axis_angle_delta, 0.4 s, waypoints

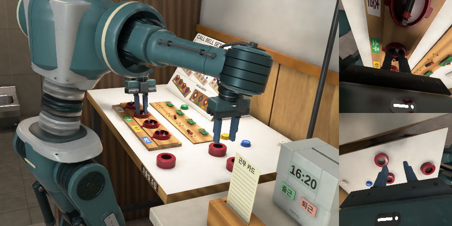R 280 -356 117, 0 0 -100, -94 34 0, 42. L 354 84 34, -9 -25 -97, 94 -34 0, 18. Base. Camera -546 -920 575, 67 64 -37, 71 -70 7

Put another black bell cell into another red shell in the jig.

right position: 0.0 0.0 0.0
left position: 0.0 0.0 0.8; rotation: 0.88 -0.43 0.20 0.1; gripper: 1.4
base: 0.0 0.0 0.0
